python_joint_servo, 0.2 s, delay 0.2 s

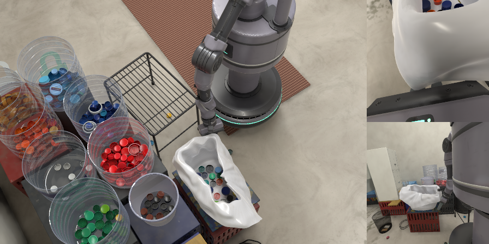R joints -21 114 70 121 35 -15, 351 232 300, 11 46 -88, 97 -25 0, 14. Torso joints 20. Camera 875 903 2199, -22 -41 -89, -83 56 -5
arm.servo_j([-0.369, 1.992, 1.219, 2.120, 0.619, -0.262])
arm.gripper.move(0.014)
torso.move(0.020)

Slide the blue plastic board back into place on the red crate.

arm.servo_j([-0.393, 2.012, 1.136, 2.063, 0.584, -0.159])
